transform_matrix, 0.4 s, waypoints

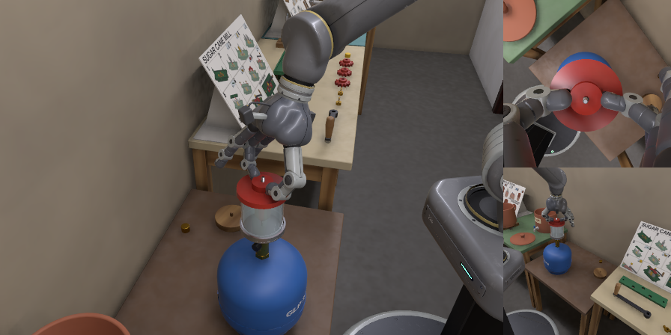R 480 -102 383, 33 16 -93, 44 -90 0, 33, tips 0 -30 157, 30 99 175, 0 26 159, -30 95 176. Base. Camera 569 497 865, -10 -80 -59, -99 12 -1
matrix: 0.835 0.444 0.326 0.480 0.413 -0.896 0.163 -0.102 0.364 -0.001 -0.931 0.383; gripper: 0.033; thumb: 0.000 -0.030 0.157; index: 0.030 0.099 0.175; middle: 0.000 0.026 0.159; ring: -0.030 0.095 0.176
base: 0.000 0.000 0.000

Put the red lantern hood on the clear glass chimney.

matrix: 0.835 0.444 0.326 0.480 0.414 -0.896 0.162 -0.102 0.364 -0.001 -0.931 0.383; gripper: 0.050; thumb: 0.000 -0.040 0.162; index: 0.030 0.108 0.170; middle: 0.000 0.037 0.163; ring: -0.030 0.105 0.171
